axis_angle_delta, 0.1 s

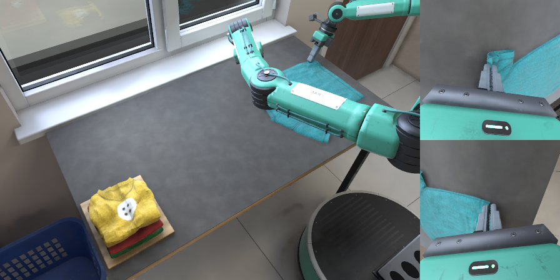R 697 -138 24, -1 37 -93, 19 -91 -37, 5. L 757 129 30, -16 -33 -93, -56 -74 36, 3. Base. Camera -70 910 921, 53 -36 -77, -55 -84 2

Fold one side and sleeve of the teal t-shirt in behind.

right position: -0.3 -0.1 0.3; rotation: 0.56 -0.39 0.74 8.1; gripper: 0.6
left position: -0.7 0.1 0.7; rotation: -0.87 0.00 -0.49 6.1; gripper: 0.0
base: 0.0 0.0 0.0
